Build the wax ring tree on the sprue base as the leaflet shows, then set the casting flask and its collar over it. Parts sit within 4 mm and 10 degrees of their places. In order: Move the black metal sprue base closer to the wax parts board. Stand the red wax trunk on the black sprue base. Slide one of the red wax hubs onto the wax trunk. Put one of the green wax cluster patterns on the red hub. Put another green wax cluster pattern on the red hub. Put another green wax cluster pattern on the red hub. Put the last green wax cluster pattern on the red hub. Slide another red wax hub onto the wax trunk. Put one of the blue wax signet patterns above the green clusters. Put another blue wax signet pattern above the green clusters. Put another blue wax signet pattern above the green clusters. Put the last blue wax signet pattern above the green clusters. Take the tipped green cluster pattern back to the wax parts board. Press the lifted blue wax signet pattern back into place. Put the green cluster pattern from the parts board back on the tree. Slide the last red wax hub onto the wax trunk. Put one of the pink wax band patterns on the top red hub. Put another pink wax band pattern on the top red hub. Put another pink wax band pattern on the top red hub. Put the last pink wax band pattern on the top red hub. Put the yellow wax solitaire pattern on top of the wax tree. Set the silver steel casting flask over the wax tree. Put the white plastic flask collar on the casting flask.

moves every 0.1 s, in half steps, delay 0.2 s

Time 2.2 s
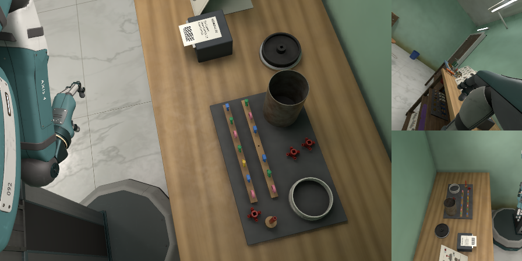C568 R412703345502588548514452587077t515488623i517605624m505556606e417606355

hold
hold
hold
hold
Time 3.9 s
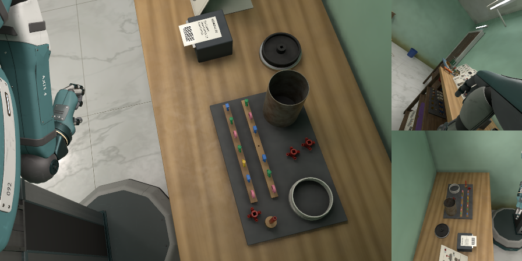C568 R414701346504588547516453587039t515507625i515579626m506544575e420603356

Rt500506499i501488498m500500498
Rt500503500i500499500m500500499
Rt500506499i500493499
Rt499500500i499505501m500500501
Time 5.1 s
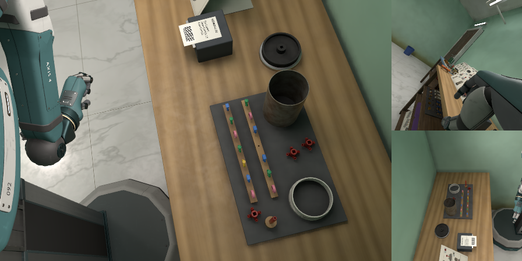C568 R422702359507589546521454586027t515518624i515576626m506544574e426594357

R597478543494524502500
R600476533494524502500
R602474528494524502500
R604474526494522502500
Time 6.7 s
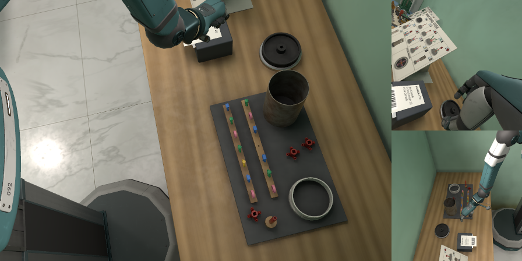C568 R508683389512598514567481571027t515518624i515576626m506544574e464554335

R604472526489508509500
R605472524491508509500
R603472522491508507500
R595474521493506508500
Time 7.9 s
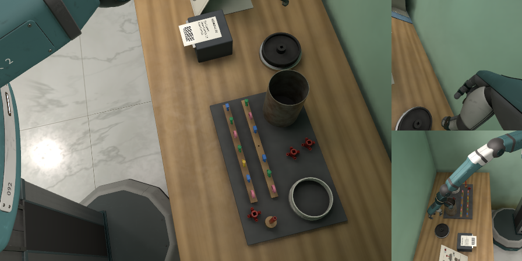C568 R551673401500600500576500565027t515518624i515576626m506544574e473576330

R500504500
R500514500e500514500
R500526500e500526500
R500538500e500538500
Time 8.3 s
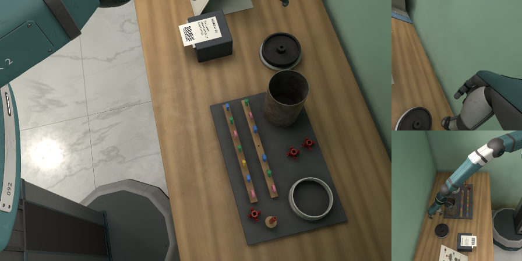C568 R551674401500600500576500565027t515518624i515576626m506544574e473577330

R500546500e500546500
R500548500e500548500
R500546500e500546500
R500542498e500542500
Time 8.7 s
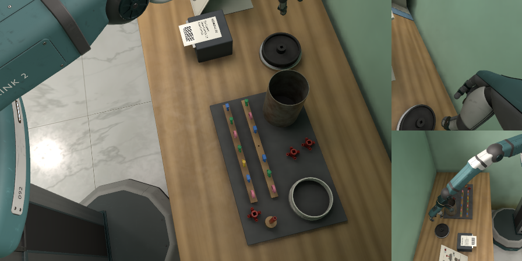C568 R551685401500600500576500565027t515518624i515576626m506544574e473586330

R500540500e500540500
R500538500e500538500
R500532500e500534500
R500532500e500532500
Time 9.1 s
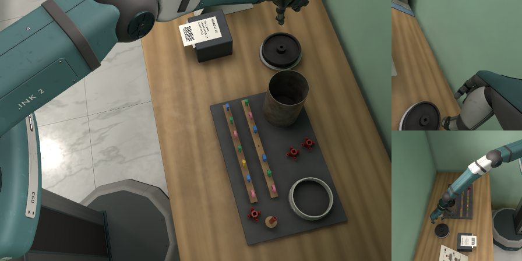C568 R551693401500600500576500565027t515518624i515576626m506544574e473595330

R500530500e500532500
R500532500e500532500
R500530500e500532498
R500538498e500538500
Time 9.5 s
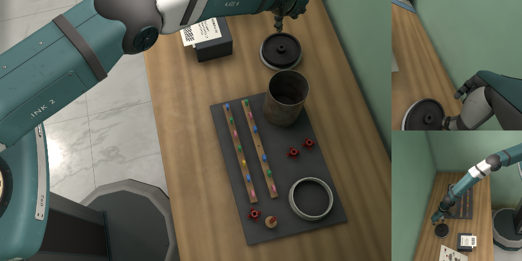C568 R551700401500600500576500565027t515518624i515576626m506544574e473602330

R500544498e500544500
R500544500e500544500
R500540500e500540500
R500536500e500538500
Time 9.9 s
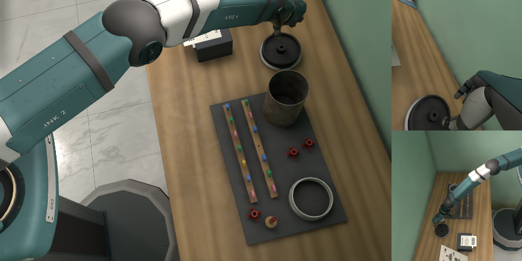C568 R551709401500600500576500565027t515518624i515576626m506544574e473611330

R500536500e500538500
R500534500e500536500
R500528500e498528498
R500514500
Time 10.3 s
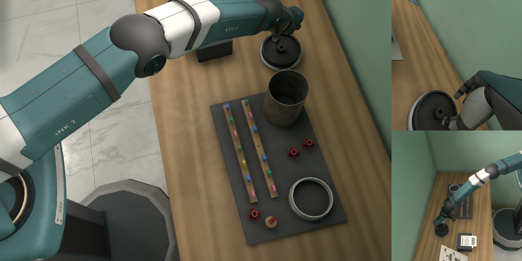C568 R551717401500600500576500565027t515518624i515576626m506544574e473619330

hold
hold
hold
hold
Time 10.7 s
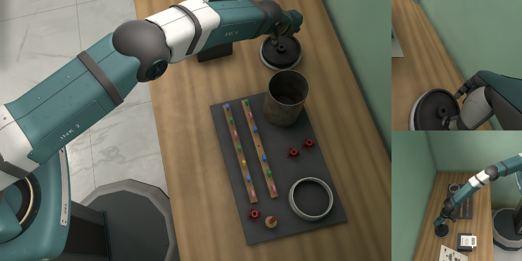C568 R551718401500600500576500565027t515518624i515576626m506544574e473621330

R500516500
R502530502
R502540502
R502540502
R500534500
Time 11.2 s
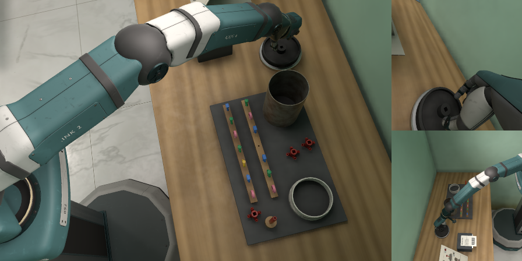C568 R551722401500600500576500565027t515518624i515576626m506544574e473627330

R500526500
R500514500
hold
hold
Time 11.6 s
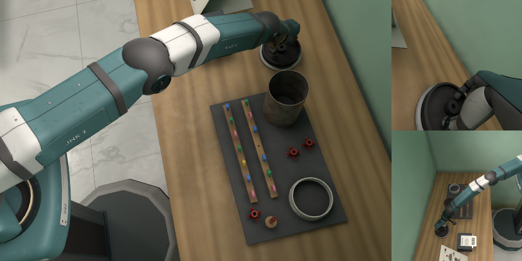C568 R551729402500600500576500565027t515518624i515576626m506544574e473634330

Rt500505500i500494500
hold
Rt500505500
Rt500504500i500493499
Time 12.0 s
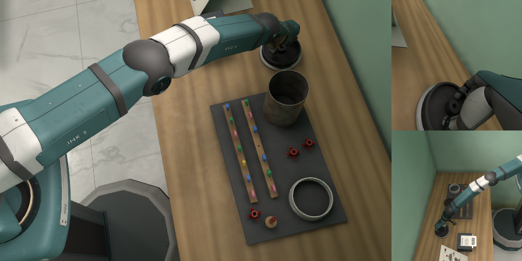C568 R551729402500600500576500565023t515521624i515575626m506544574e473634330

Rt500503500i500493499
Rt500503500
Rt500503500i500495500
Rt500503500i500495500
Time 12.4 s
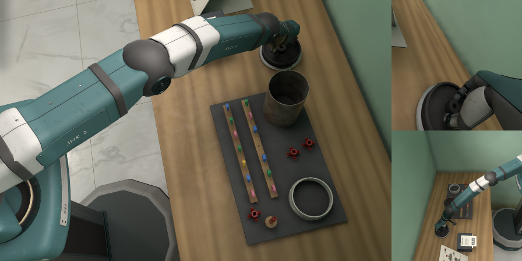C568 R551729402500600500576500565016t515525624i515570625m506544574e473634330

Rt500504500i500495500
Rt500499500i501493500
Ri501493500
Ri501492499
Ri501491499
Rt500504499i501492498
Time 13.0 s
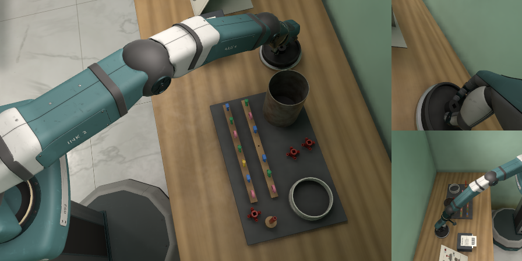C568 R552729402500600501576499565014t515525624i515565626m506544574e473633330

R498504498t501512498i502485496m500500498
Rt501519495i503479492m500500497
Rt502520494i504476491
Rt502520494i504476491m500500497
R498502498m500500497
R498496500m500500497
R498492498m500500497
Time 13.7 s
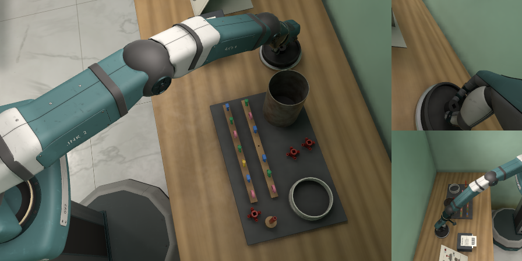C568 R552729402500600501576499565011t515528624i516563626m506544570e473634330

R498484498
R498478498m500500497
R500478500
Rm500500497
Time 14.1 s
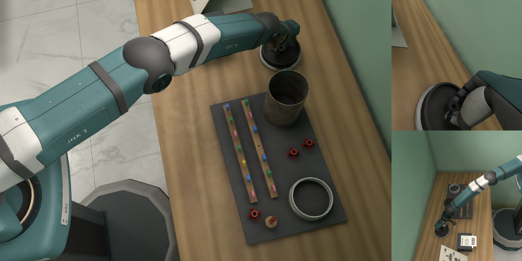C568 R551728401499600500576501565011t515527624i515563626m506544567e473631330

hold
Rt502521493m500501497
R500484500
R494476494
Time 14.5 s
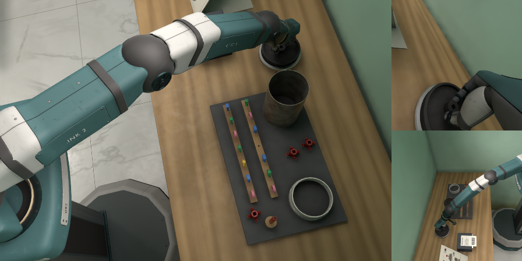C568 R551727401500600500576500565011t516527624i515563626m506544564e473631330

R487466485
R472450470
R455446455
R440452445
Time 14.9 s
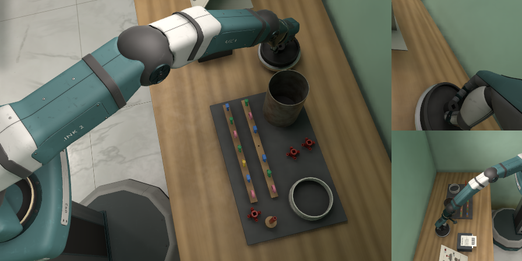C568 R549723398500600500576500565012t516527624i515563626m506545563e473619330

R430464443
R426470448
R419476454498496502500
R414482464498494502500
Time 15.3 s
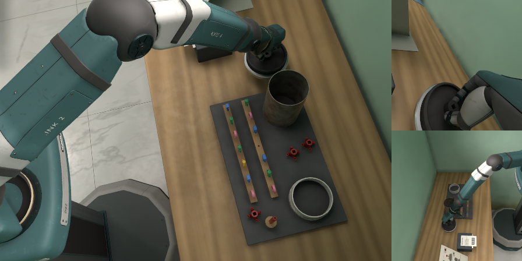C568 R535716387501600501576499564012t516527624i515563626m506545563e470597327

R412488471500494502500
R409496479500492502500
R407500483500490502500
R407504483500490500500
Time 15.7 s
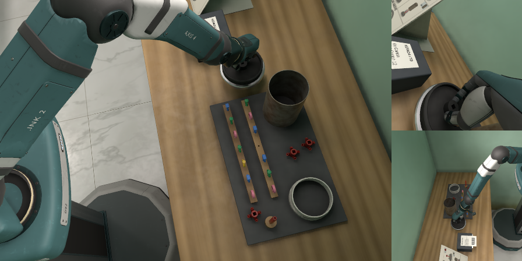C568 R516715380501600500573499568012t516527624i515563626m506545563e464587327

R409506483500490500500
R409510481498490502500t500521493
R411512479498490502500
R417514480500490502500
